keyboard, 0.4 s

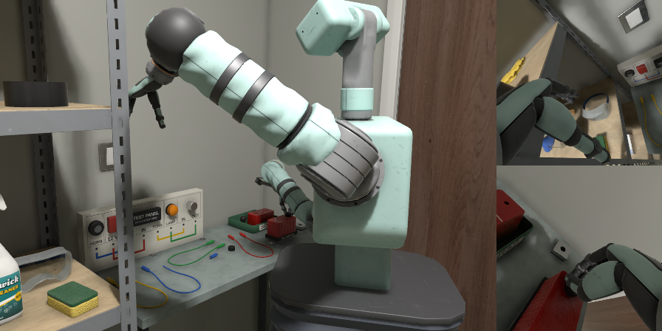R 159 465 1511, 0 100 0, 76 0 65, 4, tips 24 39 99, 18 54 105, 4 57 105. L -247 85 964, 0 100 0, 98 0 -22, 81, tips 13 10 103, 18 -89 104, 3 -90 105. Base. Camera 564, 0 18 98, 100 -2 0

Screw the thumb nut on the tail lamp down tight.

R> r1 s1 z42 thumb -8 -16 -1 L> s1
